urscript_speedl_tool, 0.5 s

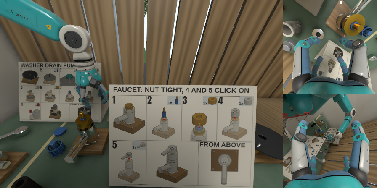R 178 -166 108, -90 43 7, -1 -18 98, 126, tips 0 -73 123, 72 0 123, 0 72 123, -72 0 123. L -187 230 331, -1 100 -1, -17 -1 -98, 66, tips 0 40 123, 39 0 123, 0 -40 123, -40 0 123. Base. Camera 393, 0 52 85, 100 0 0

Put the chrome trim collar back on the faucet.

speedl(in_tool([0.000, 0.001, 0.000, 0.00, 0.00, 0.00]), a=5) # right
rq_move(0) # right
set_thumb([0.000, 0.000, 0.000]) # right
set_index([0.000, 0.000, 0.000]) # right
set_middle([0.000, 0.000, 0.000]) # right
set_ring([0.000, 0.000, 0.000]) # right
speedl(in_tool([0.077, -0.054, 0.172, -0.02, 0.01, -1.08]), a=5) # left
rq_move(121) # left
set_thumb([0.000, 0.000, 0.000]) # left
set_index([0.000, 0.000, 0.000]) # left
set_middle([0.000, 0.000, 0.000]) # left
set_ring([0.000, 0.000, 0.000]) # left
set_base([0.000, 0.000, 0.000])
